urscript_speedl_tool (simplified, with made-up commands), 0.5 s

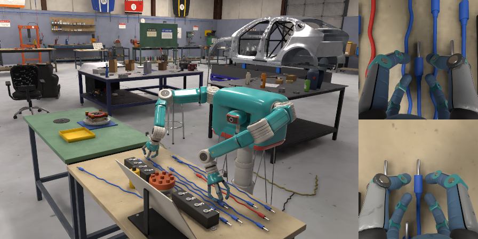R -180 764 1831, -32 85 41, 93 37 -5, 34, tips 0 -24 123, 24 0 123, 0 24 123, -24 0 123. L 216 766 1311, 32 85 -42, -20 -37 -91, 36, tips 0 25 123, 25 0 123, 0 -25 123, -25 0 123. Base. Camera 803, 1 28 96, 100 -2 0

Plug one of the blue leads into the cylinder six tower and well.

right: speedl(in_tool([-0.007, 0.009, 0.044, 0.00, 0.00, 0.00]), a=5)
right: rq_move(186)
right: set_thumb([0.000, -0.009, 0.004])
right: set_index([0.015, 0.000, 0.009])
right: set_middle([0.000, 0.015, 0.009])
right: set_ring([-0.015, 0.000, 0.009])
left: speedl(in_tool([-0.008, -0.008, 0.035, 0.00, 0.00, 0.01]), a=5)
left: rq_move(186)
left: set_thumb([0.000, -0.001, 0.001])
left: set_index([0.004, 0.000, 0.003])
left: set_middle([0.000, -0.007, 0.003])
left: set_ring([-0.007, 0.000, 0.003])
set_base([0.000, 0.000, -0.002])
